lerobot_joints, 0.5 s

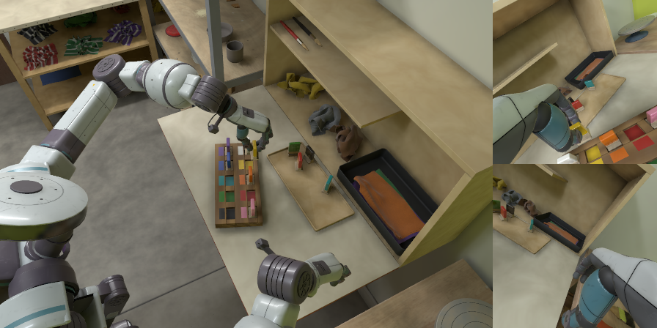R joints 145 72 -84 114 -101 81 -137, 714 -361 148, 0 0 -100, 100 0 0, 74, tips 21 10 153, 30 105 154, 5 106 155. L joints 136 47 -77 109 75 -77 44, 778 111 145, 5 -1 -100, -94 34 -6, 8, tips 22 -43 153, 30 -70 154, 6 -72 154. Torso joints 255. Base. Camera 418 -595 1088, 26 55 -80, 90 -43 0
{"right_j1.pos": 145.4, "right_j2.pos": 71.5, "right_j3.pos": -84.4, "right_j4.pos": 114.1, "right_j5.pos": -100.6, "right_j6.pos": 81.0, "right_j7.pos": -136.7, "right_grip.pos": 63, "right_thumb_x.pos": 20.8, "right_thumb_y.pos": 10.5, "right_thumb_z.pos": 153.1, "right_index_x.pos": 29.8, "right_index_y.pos": 105.0, "right_index_z.pos": 154.5, "right_middle_x.pos": 5.4, "right_middle_y.pos": 105.5, "right_middle_z.pos": 154.5, "left_j1.pos": 136.4, "left_j2.pos": 46.9, "left_j3.pos": -76.8, "left_j4.pos": 108.8, "left_j5.pos": 74.7, "left_j6.pos": -77.4, "left_j7.pos": 43.5, "left_grip.pos": 6, "left_thumb_x.pos": 21.7, "left_thumb_y.pos": -43.2, "left_thumb_z.pos": 152.8, "left_index_x.pos": 30.0, "left_index_y.pos": -70.3, "left_index_z.pos": 154.2, "left_middle_x.pos": 5.9, "left_middle_y.pos": -72.0, "left_middle_z.pos": 154.1, "t1.pos": 255.3, "forward.pos": 0.0, "left.pos": 0.0, "turn_left.pos": 0.0}

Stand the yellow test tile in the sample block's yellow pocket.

{"right_j1.pos": 145.6, "right_j2.pos": 71.5, "right_j3.pos": -84.2, "right_j4.pos": 114.1, "right_j5.pos": -100.5, "right_j6.pos": 81.3, "right_j7.pos": -136.8, "right_grip.pos": 63, "right_thumb_x.pos": 20.9, "right_thumb_y.pos": 10.1, "right_thumb_z.pos": 153.1, "right_index_x.pos": 29.8, "right_index_y.pos": 105.3, "right_index_z.pos": 154.5, "right_middle_x.pos": 5.5, "right_middle_y.pos": 105.8, "right_middle_z.pos": 154.6, "left_j1.pos": 134.5, "left_j2.pos": 49.8, "left_j3.pos": -78.4, "left_j4.pos": 111.9, "left_j5.pos": 73.2, "left_j6.pos": -74.7, "left_j7.pos": 44.1, "left_grip.pos": 0, "left_thumb_x.pos": 22.7, "left_thumb_y.pos": -53.7, "left_thumb_z.pos": 149.5, "left_index_x.pos": 29.6, "left_index_y.pos": -62.8, "left_index_z.pos": 151.5, "left_middle_x.pos": 6.2, "left_middle_y.pos": -68.9, "left_middle_z.pos": 152.8, "t1.pos": 253.0, "forward.pos": 0.0, "left.pos": 0.0, "turn_left.pos": 0.0}
